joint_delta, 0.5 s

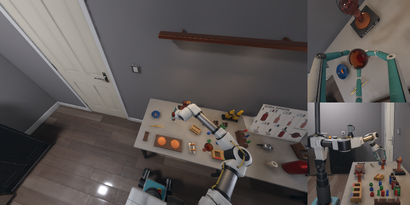R joints 95 31 -84 88 -109 69 36, 702 7 109, 47 22 -86, -78 -35 -52, 58, tips 0 -39 199, 28 17 199, -29 18 200. Torso joints 283. Base. Camera 131 20 982, 58 21 -78, 34 -94 0

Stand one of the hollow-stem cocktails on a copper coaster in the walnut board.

R550527513615538550542485t500519496i478487493m525485492 B500500500
